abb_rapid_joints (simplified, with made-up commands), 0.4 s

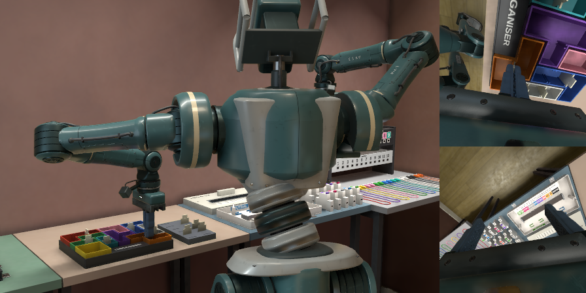R joints -19 132 30 112 -52 80 -143, 385 -288 317, 0 0 -100, 0 100 0, 110. L joints 70 78 -95 135 69 -76 -8, 290 288 50, 0 0 -100, 92 38 0, 1. Torso joints 312. Base. Camera -1175 444 516, 96 -24 -15, -24 -97 0
T_ROB_R: MoveAbsJ [-19.2,132.0,29.9,112.0,-51.7,79.8,-143.3], v10, fine, tool0;
T_ROB_R: g_MoveTo 110.0;
T_ROB_L: MoveAbsJ [69.9,78.1,-95.0,135.1,68.8,-75.9,-7.6], v10, fine, tool0;
T_ROB_L: g_MoveTo 1.3;
Set_torso [312.1];
Set_base [0.0,0.0,0.0];

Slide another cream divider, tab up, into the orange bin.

T_ROB_L: g_MoveTo 16.3;
